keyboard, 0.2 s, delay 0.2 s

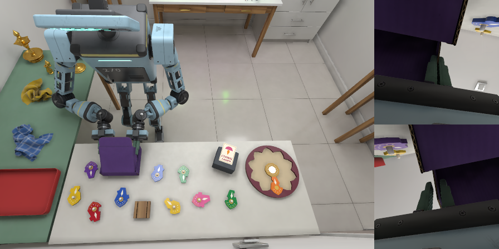R -425 995 368, 9 15 -98, 99 4 10, 16. L -247 991 367, -1 16 -99, 100 -4 -2, 2. Base. Camera 1096, 3 88 48, 100 -3 0

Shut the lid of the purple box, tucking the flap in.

R> d3 r14 w29 k1 q5 j3 L> x2
